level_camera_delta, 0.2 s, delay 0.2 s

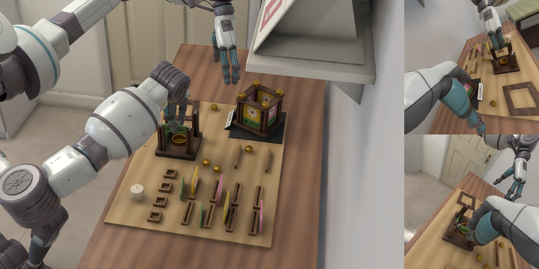R -78 991 1292, -2 100 -3, 25 3 97, 0, tips 21 45 153, 33 63 154, 9 65 153. L 70 947 1538, -1 100 -2, -28 1 96, 119, tips 21 14 152, 30 -130 154, 6 -130 154. Base. Camera 1114, 0 62 78, 100 0 0

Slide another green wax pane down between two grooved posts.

R500550499500500500500t502516494i498492497m500495498 L500500500 B500500500
